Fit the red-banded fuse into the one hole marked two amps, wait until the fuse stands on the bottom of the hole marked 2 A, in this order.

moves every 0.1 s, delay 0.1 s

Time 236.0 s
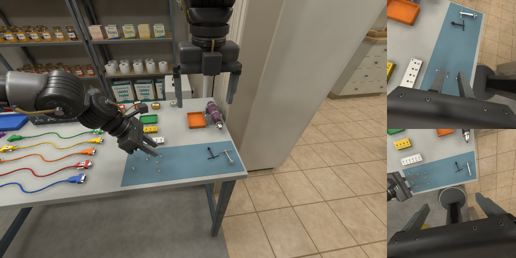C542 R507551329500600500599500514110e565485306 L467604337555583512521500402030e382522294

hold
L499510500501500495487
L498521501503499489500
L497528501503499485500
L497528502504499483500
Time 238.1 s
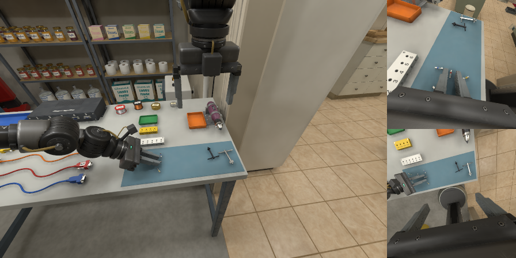C542 R507552329500600500599500514110e565485306 L467619338575564517523500403017e369546291

L500505500
L500500500
hold
hold
hold
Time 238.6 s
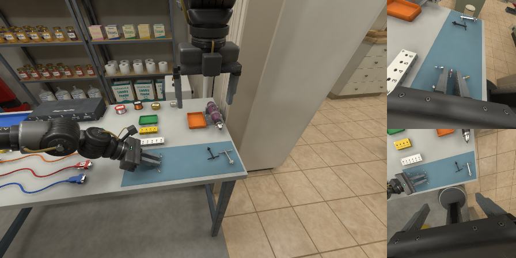C542 R507552329500600500599500515110e565485306 L466620338575564517523500403017e369547291

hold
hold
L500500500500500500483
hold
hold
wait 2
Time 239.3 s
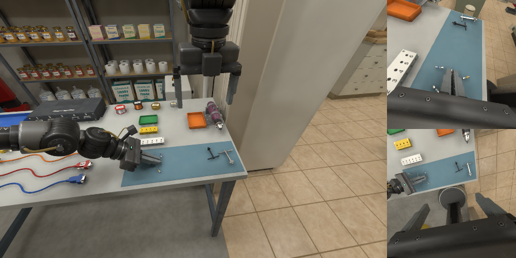C542 R507552329500600500599500514110e565485306 L467620338575564518523500403004e369547291

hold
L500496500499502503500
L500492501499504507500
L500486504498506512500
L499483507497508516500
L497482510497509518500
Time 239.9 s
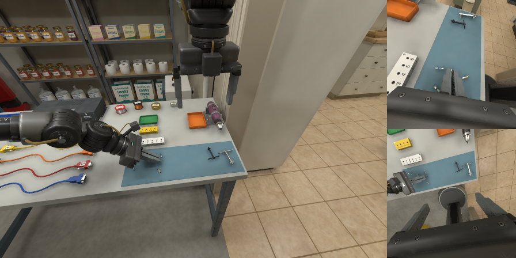C542 R507552329500600500599500515110e565485306 L467617338569571513518500402004e373540293

L496483512498509518500
L495485514499509518500
L494487516500509518500
L494488518500509518500e549466511
L494489520500509519500e551471510
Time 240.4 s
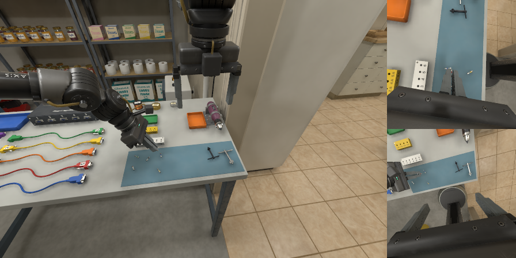C542 R507552329500600500599500515110e565485306 L464609345545589501502500400004e392522301

L493491521501509519500e549483511
L492493522502509518500e546490510
L492495522503509517500e546494509
L492495523503509518500e546501509
L492497522504509518500e544507510
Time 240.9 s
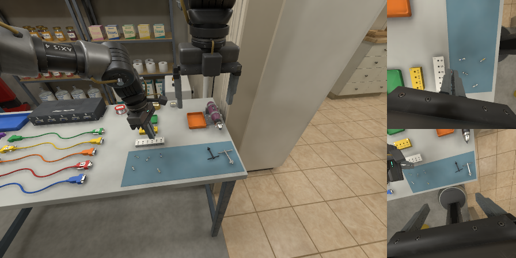C542 R507552329500600500599500514110e565485306 L460604356514599498485500401004e417513306

L492499522504509518500e543509508
L492501522505509518500e543510506
L492502521506509517500e540512506
L493503519506509517500e536512503
L493505518506509517500
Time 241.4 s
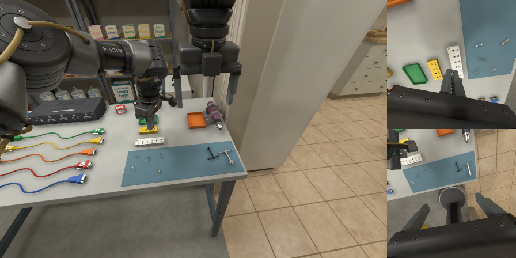C542 R507552329500600500599500515110e565485306 L456603367483598505470500405004e439517310

L493506517507509517500
L494507515508509517500e522514502
L495509512508509516500e517514502
L497510510508509515500e513515502
L497509507508508513500e508514503
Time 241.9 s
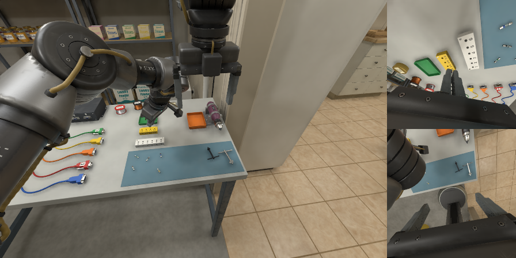C542 R507552329500600500599500514110e565485306 L453606375457588522455500411004e453524311

L499508504506506511500
L499507502504504507500
L500506500503503504500
L500503500
L500502500
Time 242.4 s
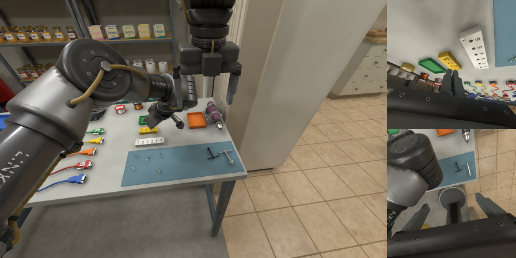C542 R507552329500600500599500514110e565485306 L452610378446577534446500416004e456528312

hold
hold
hold
L495500502
L490501505
L486503507
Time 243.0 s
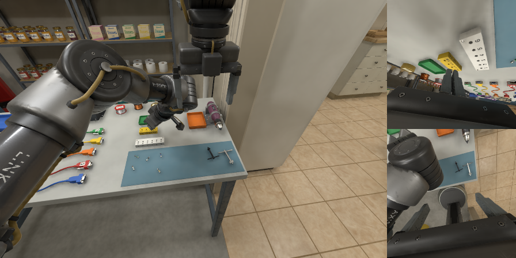C542 R507552329500600500599500514110e565485306 L451611378446577535446500416004e456529312

L487505507
L491506505e492508504
L495507502e494509504
L498506501e497508503
L499504500
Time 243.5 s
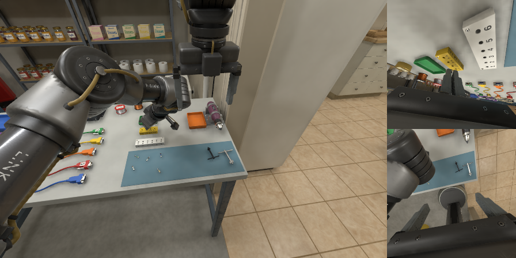C542 R507552329500600500599500514110e565485306 L446613381446577535446500416004e452532313

L500502500
hold
hold
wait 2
L499501499
L499502499
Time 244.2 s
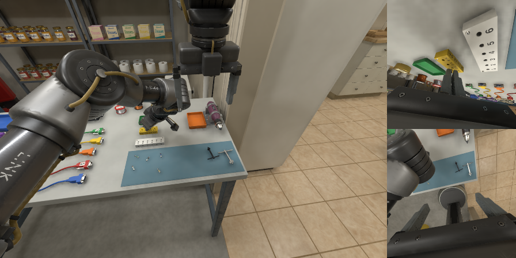C542 R507552329500600500599500514110e565485306 L446615381446577535446500416004e452533314

L500503499
L500503500
L500503500
L500503500
L500504500
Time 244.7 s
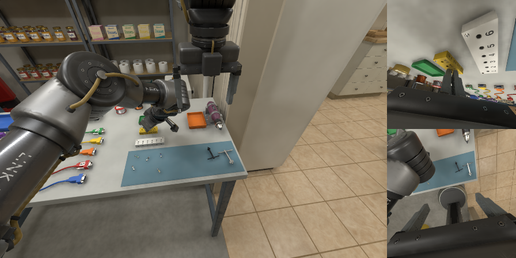C542 R507552329500600500599500515110e565485306 L446616381446577535446500416004e452534314

L500504500
hold
hold
L500501500500500500515
L500501500500500500512
hold
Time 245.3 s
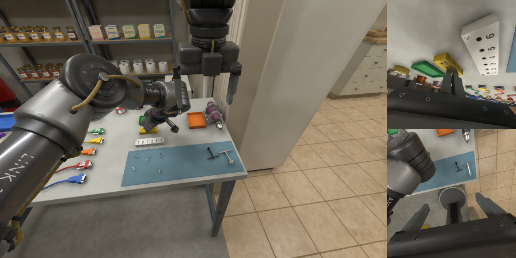C542 R507552329500600500599500515110e565485306 L446617381446576535446500416005e452535314

L499501499
L499498499
L500494498
L502485498500500500512
L506477496
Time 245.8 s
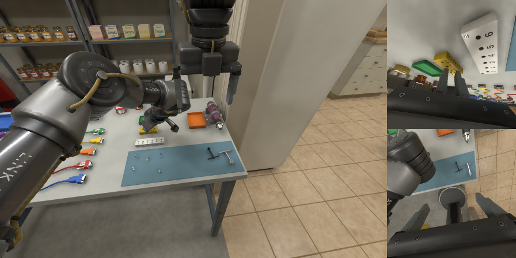C542 R507552329500600500599500515110e565485306 L446615380446577535446500416016e452534314

L509472494500500500529
L512473492
L511477493500500500519
L508484494
L505491496
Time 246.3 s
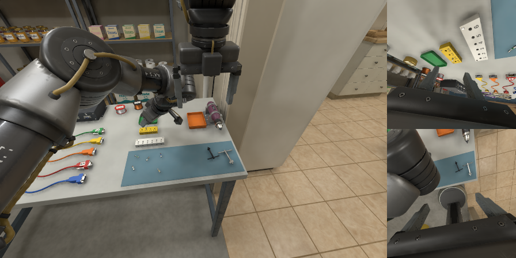C542 R507552329500600500599500514110e565485306 L451603378446577535445501416060e453525311

L502496499
hold
L500500500
hold
hold
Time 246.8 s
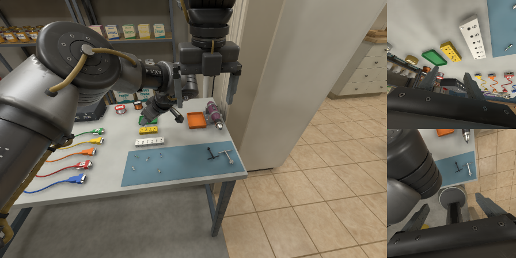C542 R507552329500600500599500514110e565485306 L452601377446577535446500416060e454523310

hold
hold
hold
hold
hold
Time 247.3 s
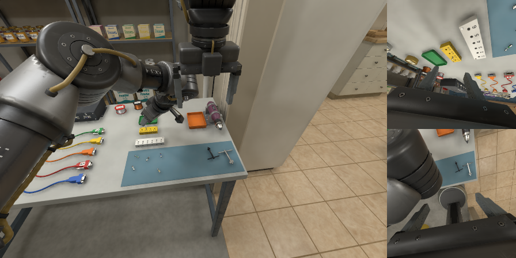C542 R507552329500600500599500514110e565485306 L452601377446577535446500416060e454523310

hold
hold
hold
hold
hold
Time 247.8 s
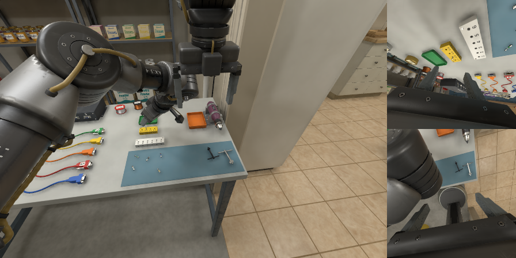C542 R507552329500600500599500514110e565485306 L452601377446577535446500416060e454523311

hold
hold
hold
hold
hold
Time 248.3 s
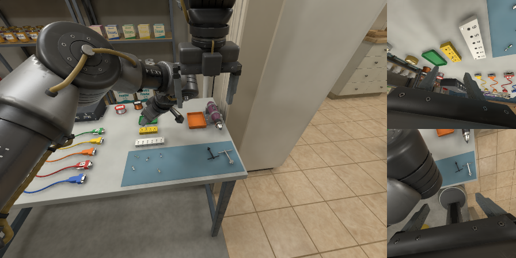C542 R507552329500600500599500514110e565485306 L452601377446577535446500416060e454523311

done
